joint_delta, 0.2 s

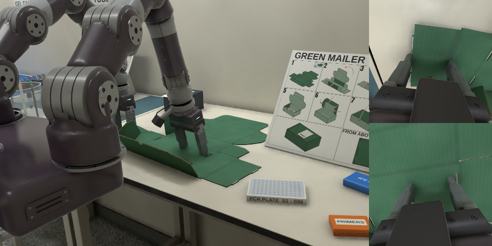R joints -21 52 -3 106 -22 14 44, 498 -43 17, 23 -1 -97, -5 -100 0, 70. L joints 10 48 7 94 7 32 -20, 485 252 21, -1 -7 -100, -7 -100 7, 72. Torso joints 727. Base. Camera -295 -754 448, 69 65 -32, 67 -74 -6

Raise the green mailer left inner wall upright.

R501514505493491491506501 L488477495511499518513498 T499 B500500500
